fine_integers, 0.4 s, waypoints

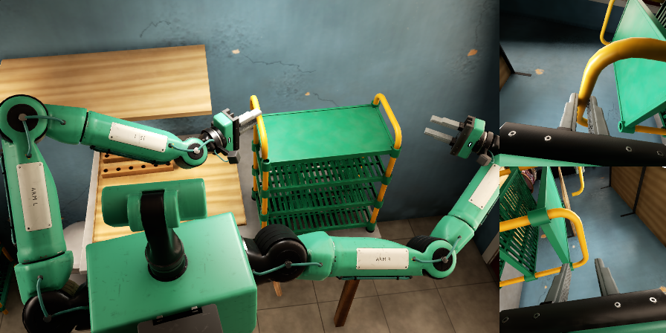R 322 -781 441, 64 77 8, -1 -9 100, 36. L 414 -295 518, 40 -92 -1, 1 1 -100, 14. Base. Camera -465 -33 1363, 64 -18 -75, -27 -96 0
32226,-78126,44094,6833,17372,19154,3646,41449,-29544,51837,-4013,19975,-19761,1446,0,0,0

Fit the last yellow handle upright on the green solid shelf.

32212,-78135,44105,6828,17370,19158,3646,44159,-31503,48285,-3930,20038,-19803,0,5,-1,0
